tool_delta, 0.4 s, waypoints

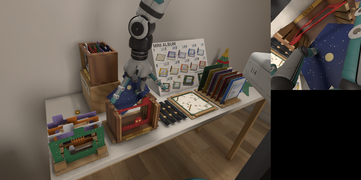R 18 334 533, -3 100 5, -47 -6 88, 2, tips 0 -3 144, 113 -37 129, 7 10 147, -6 10 147, -113 -37 129. Camera 486, 3 52 85, 100 -5 0

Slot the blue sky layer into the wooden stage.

R499502507499500500498t500506497i500500500m497496498r504493496l500500500
